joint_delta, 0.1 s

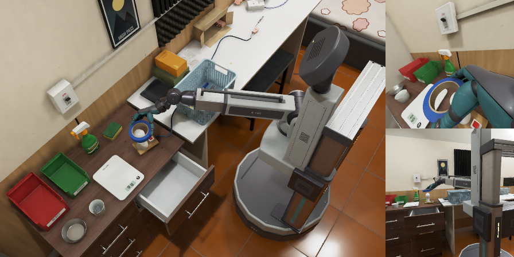R joints -33 97 113 32 -44 27, 614 511 951, -17 77 -62, 98 21 -1, 93, tips 15 -16 120, 21 104 119, 4 103 123, -12 100 119, -28 96 101. Torso joints 497. Camera -231 1072 2332, 38 -42 -82, -79 -61 -5

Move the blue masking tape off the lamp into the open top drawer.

R479510488517447406496t498514501i499484504m500489501r501495501l500501500
